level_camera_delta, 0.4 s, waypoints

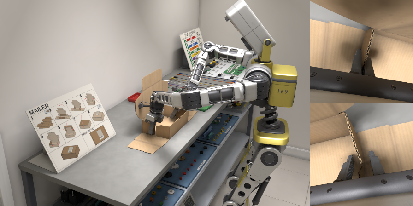R 110 825 1805, -44 87 23, 48 0 88, 36. L -18 826 1598, -18 98 10, 47 0 88, 3. Base. Camera 1699, 0 38 92, 100 0 0

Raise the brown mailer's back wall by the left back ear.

R500502499501500501488 L499502500500500500501 B500500500
